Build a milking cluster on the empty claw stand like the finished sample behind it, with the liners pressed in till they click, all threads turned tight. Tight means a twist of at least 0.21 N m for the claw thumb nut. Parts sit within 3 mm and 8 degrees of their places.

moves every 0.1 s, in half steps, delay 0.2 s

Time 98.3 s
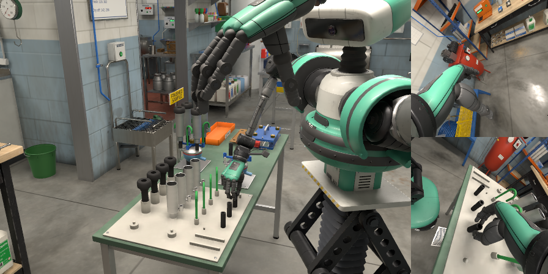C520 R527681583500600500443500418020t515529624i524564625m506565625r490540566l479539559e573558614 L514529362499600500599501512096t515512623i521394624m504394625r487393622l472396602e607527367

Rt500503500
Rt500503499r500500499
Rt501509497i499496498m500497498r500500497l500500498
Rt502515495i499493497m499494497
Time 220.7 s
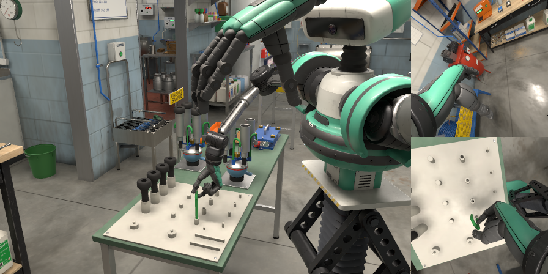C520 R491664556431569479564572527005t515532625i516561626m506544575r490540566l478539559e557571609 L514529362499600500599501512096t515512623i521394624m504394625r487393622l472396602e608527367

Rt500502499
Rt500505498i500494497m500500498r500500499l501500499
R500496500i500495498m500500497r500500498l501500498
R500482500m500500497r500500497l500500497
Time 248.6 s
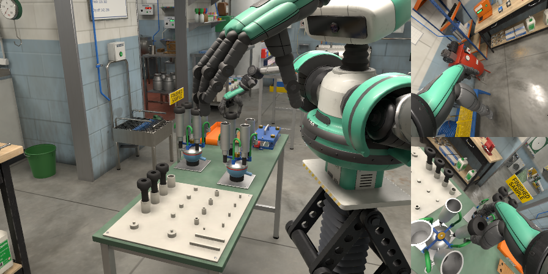C520 R528619661499600503400498509045t515517624i525575625m507577625r490543556l478542551e615556609 L514529361499600500599501512096t515512623i521394624m504394625r487393622l472396602e608527366

R502522504
R502514504
R502508504
R501504503
R502502501
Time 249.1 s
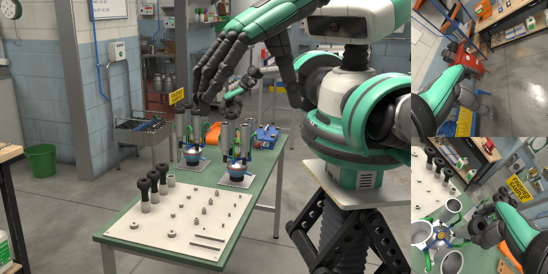C520 R528619661499600503400499509045t515516624i525575625m507577625r490543556l478542551e615556609 L514529361499600500599501512096t515512623i521394624m504394625r487393622l472396602e608527366

hold
hold
hold
Rt504543485i497479495m499478493
Rt501516498i499493499m499492499
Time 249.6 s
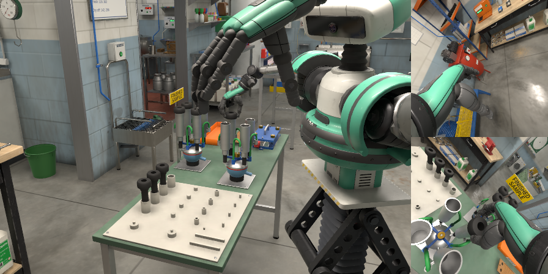C520 R528619661499600503400499509045t516516624i525575625m507577625r490543556l478542551e616556609 L514529362499600500599501512096t515512623i521394624m504394625r487393622l472396602e608527366

Rt500499500i500501500m500501500
Rt500499500i500501500
Rt500499500i500502500m501502500
R500500500t500499500i500502500m500502500
R500500500t500496499i500506500m500505500r500499501l500499501
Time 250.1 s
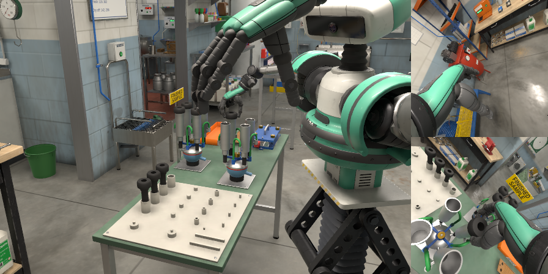C520 R528619661499600503400499509050t515513624i525577625m507579625r490543556l478542551e616556609 L514529362499600500599501512096t515512623i521394624m504394625r487393622l472396602e608527366

Rt500491499i499510500m499510500r500500503
Rt500494500i499507500m499507500r500499504l500499504
Rt500498500i499502500m500503500r500497504
Rt500502500m500498500r500498505l501499506
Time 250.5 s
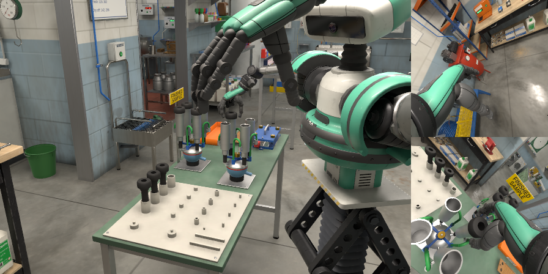C520 R528619661500600503400500509064t515507624i525586625m507587625r490542558l478541552e616556609 L514529362499600500599501512096t515512623i521394624m504394625r487393622l472396602e608527366

R500498500t500502500m500497500r500500504
R500492500r500501503l501499504
R500478500r500500502
R500460500
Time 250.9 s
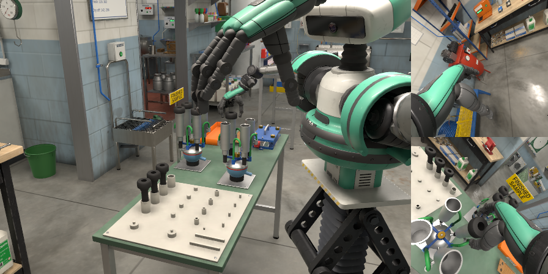C520 R528619661500600502400500509063t515508624i524586625m506586625r490541564l479539558e616556609 L514529362499600500599501512096t515512623i521394624m504394625r487393622l472396602e608527366

R497436498500498500500r500499501
R485422490500494500500r500500501
R455440471500486500500
R421474449498482499500
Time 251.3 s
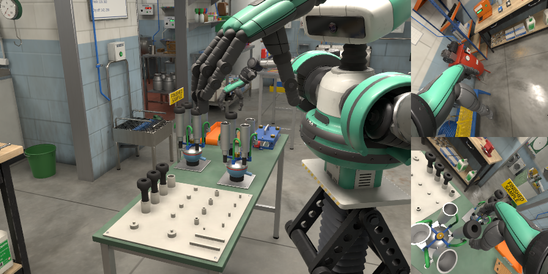C520 R527609661500600503400499508063t515508624i524586625m506586625r490540566l479539559e616554608 L514529362499600500599501512096t515512623i521394624m504394625r487393622l472396602e608527366

R402516439498482499500
R398546436498484499500
R401564436499486502500
R404568438499486502500
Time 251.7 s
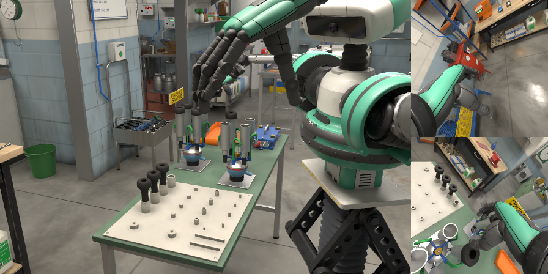C520 R511606650500600502400500496063t515508624i524586625m506586625r490540566l479539560e609552611 L514529362499600500599501512096t515512623i521394624m504394625r487393622l472396602e608527366

R408570440500486500500
R408572440500484500500
R408576440500484500500
R409576441500482500500
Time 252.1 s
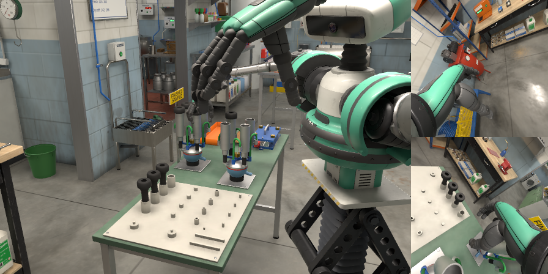C520 R491621637500600501401500485063t515508624i524586625m506585625r490540566l479539560e594555615 L514529362499600500599501512096t515512623i521394624m504394625r487393622l472396602e608527366

R409576441501482503500
R408576443501480503500
R410576444500480500500
R413572443500480500500
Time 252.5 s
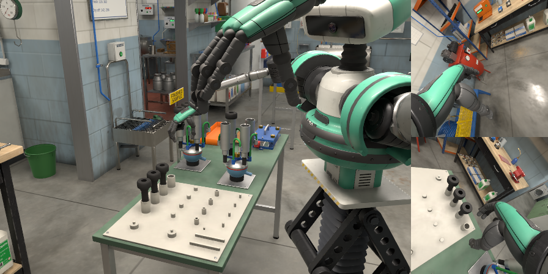C520 R472637624500600500404500472063t515508624i524586625m506585625r490540566l479539560e573560614 L514529362499600500599501512096t515512623i521394624m504394625r487393622l472396602e608527366

R424564451500484500500
R440550461502488501500
R464528479501494503500
hold
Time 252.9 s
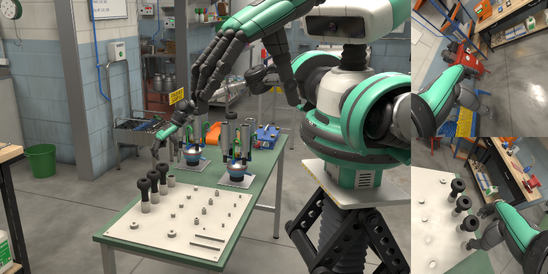C520 R455651613501600500408501460063t515508624i524586625m506585625r490540566l479539560e551569606 L513529362499600500599501512096t515512623i521394624m504394625r487393622l472396602e608527366

hold
hold
hold
hold
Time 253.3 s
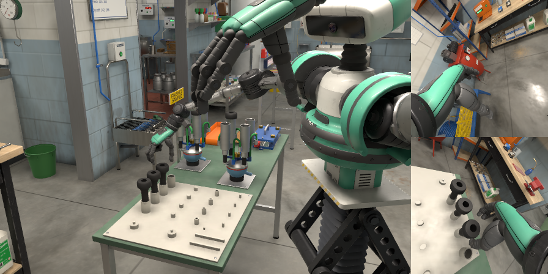C520 R452653612500600500409500458063t515508624i524586625m506585625r490540566l479539560e545573602 L514529362499600500599501512096t515512623i521394624m504394625r487393622l472396602e608527366

R499512497
R499524494
R499532494
R500532500
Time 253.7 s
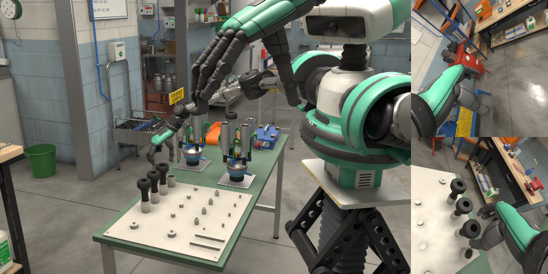C520 R452655611500600500409500458063t515508624i524586625m506585625r490540566l479539560e545573602 L514529362499600500599501512096t515512623i521394624m504394625r487393622l472396602e608527366

R500526500
R500520500
hold
hold
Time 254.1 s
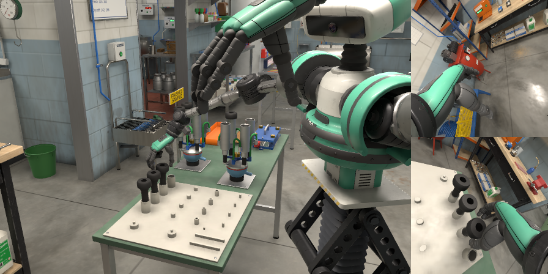C520 R451661611500600500409500458063t515508624i524586625m506585625r490540566l479539560e543577599 L514529362499600500599501512096t515512623i521394624m504394625r487393622l472396602e608527366

R500498500
hold
Rt500504500i500497500m500497500
Rt500506500i500494500m500495500
Rt500506500m500495500
Rt500505500i500495500m500495500
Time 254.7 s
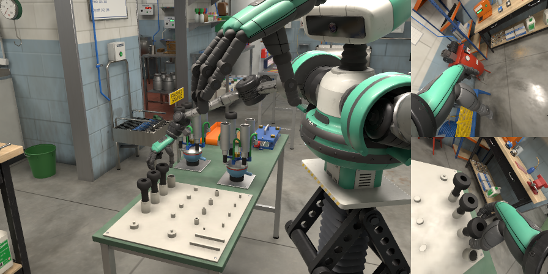C520 R451662611500600500409500458061t515509624i524585625m506585625r490540566l479539560e543578598 L514529362499600500599501512096t515512623i521394624m504394625r487393622l472396602e608527366

Rt500504500i500495500m500495500
Rt500499500i500495500m500499500
Rt500509499m500496499
Rt502532493i498487498m500486496r500500497l500500498
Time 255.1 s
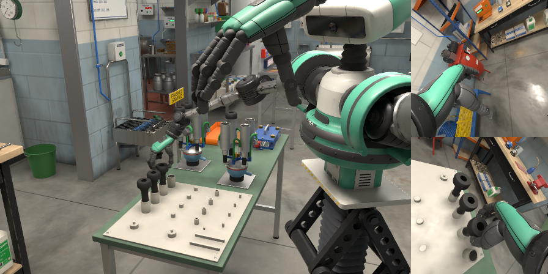C520 R451662611500600500409500458050t515513624i524578625m506579625r490540566l479539560e543578598 L514529362499600500599501512096t515512623i521394624m504394625r487393622l472396602e608527366

Rt505550482i497478494m499477492
Rt506552477i497473492m499473490r500500497l501500497
R500494500500498500500t506553476i497471491m499471489r500500497
R500472500r500500497l501501497
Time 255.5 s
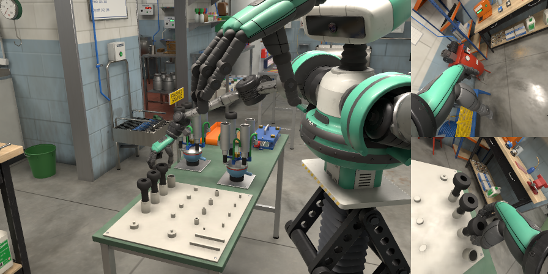C520 R451662611500600500409500458045t515517624i524577625m506578625r490540563l479539558e543578598 L514529362499600500599501512096t515512623i521394624m504394625r487393622l472396602e608527366

R500444500r500500497e518462524
R500412500r500500497l500500498e525444531
R500390500500498500500r500501497l500500498
R506376502500494500500
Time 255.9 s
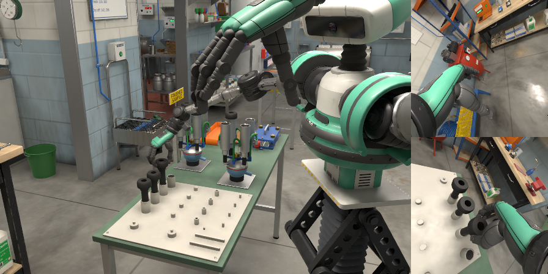C520 R451654611500600500409500458045t516517624i523577625m505578625r490540560l479540554e545574601 L514529362499600500599501512096t515512623i521394624m504394625r487393622l472396602e608527366

R517374506498492499500
R540384519498490499500r499501498l500501499
R564396530500490500500
R585410538498492499500
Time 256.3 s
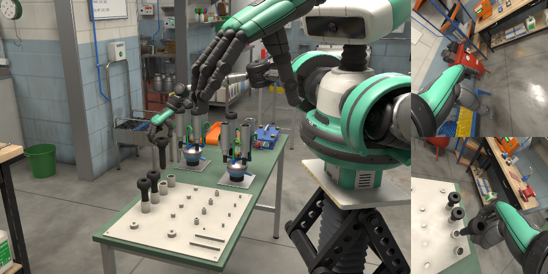C520 R454629612500600500411500454045t516517624i523577625m505578625r490541558l479540553e552564607 L514529362499600500599501512096t515512623i521394624m504394625r487393622l472396602e608527366

R597418541498494499500t505553476r500502499l500501499
R600422544498494499500
R600422544499494497500
R599424542498494499500e578502508
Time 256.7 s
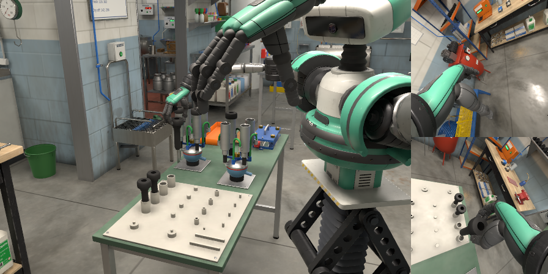C520 R472611620499600501414500449045t515517624i523577625m505578625r490543556l478541551e569559613 L514529362499600500599501512096t515512623i521394624m504394625r487393622l472396602e608527366

R600428544e574506503
R604432546498496499500e568508499
R608436546499494497500e563506495
R613446547499494497500e560508491
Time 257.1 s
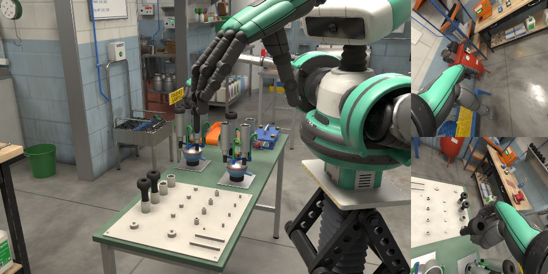C520 R493595629499600501415499447045t515517624i523577625m505578625r490543556l478542551e587559615 L514529362499600500599501512096t515512623i521394624m504394625r487393622l472396602e608527366

R615456546498494499500
R620474547498494499500
R622488548499492497500
R622502550499490497500
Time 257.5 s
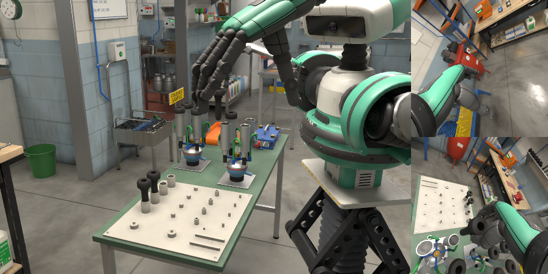C520 R516585639499600501417500444045t515517624i523577625m505578625r490543556l478542551e600561614 L514529362499600500599501512096t515512623i521394624m504394625r487393622l472396602e608527366

R615510551501490498500
R600514548501490498500
R578512541500490500500
R543508525
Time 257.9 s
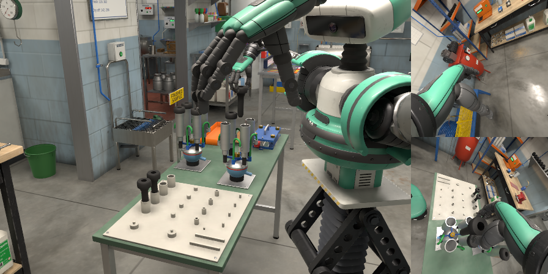C520 R541586649500600501421501439045t515517624i523577625m505578625r490543556l478542551e611562610 L514529362499600500599501512096t515512623i521394624m504394625r487393622l472396602e608527366

R515502510
hold
Rt504553476
R500500500
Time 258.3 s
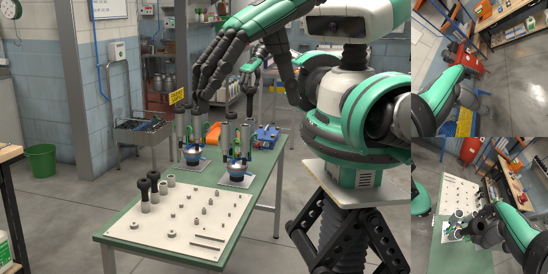C520 R549588654499600501423500436045t515517624i523577625m505578625r490543556l478542551e614562609 L514529362499600500599501512096t515512623i521394624m504394625r487393622l472396602e608527366

R504508500501500498500
R509516501
R506524502
R502532501
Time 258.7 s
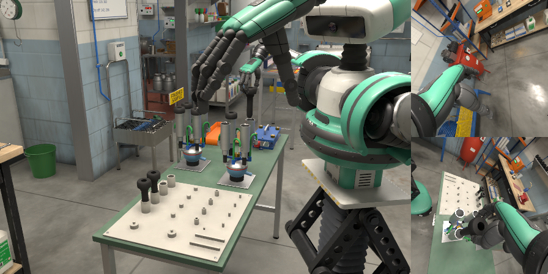C520 R549589653500600502423501436045t514517624i523576625m505578625r490543556l478542551e614562609 L514529362499600500599501512096t515512623i521394624m504394625r487393622l472396602e608527366

R500544500
R500554500
R500562500
R501564498
